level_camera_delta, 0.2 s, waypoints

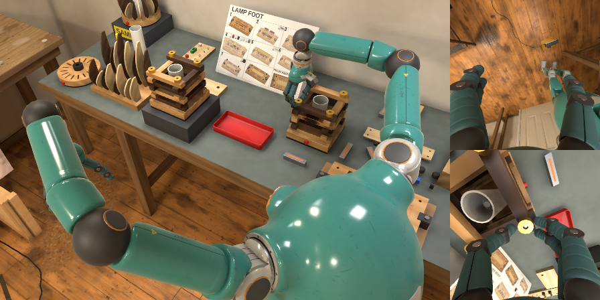R 212 925 1114, 1 100 -1, -83 0 -55, 30, tips 0 -24 146, 12 23 146, -12 23 147. L -392 755 601, 0 100 1, 84 -1 54, 126, tips 0 75 145, 12 -74 147, -12 -74 147. Base. Camera 1112, -4 73 69, 100 5 0

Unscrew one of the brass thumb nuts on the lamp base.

R500500499501558500499t500500500i500500500m500500499 L500500500 B500500500
